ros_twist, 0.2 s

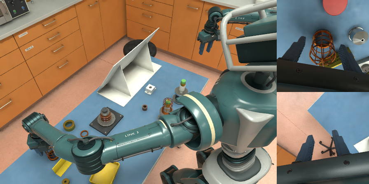R 460 -221 202, 1 0 -100, 0 100 0, 41. L 350 673 46, 0 0 -100, -26 -97 0, 74. Base. Camera -211 545 868, 61 -32 -72, -47 -88 0

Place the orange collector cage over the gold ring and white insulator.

right_twist: {linear: {x: 0.000, y: 0.000, z: 0.000}, angular: {x: 0.00, y: 0.00, z: 0.00}}
right_gripper: {position: 0.041}
left_twist: {linear: {x: 0.001, y: 0.000, z: -0.019}, angular: {x: 0.00, y: 0.00, z: 0.00}}
left_gripper: {position: 0.074}
cmd_vel: {linear: {x: 0.000, y: 0.000}, angular: {z: 0.00}}
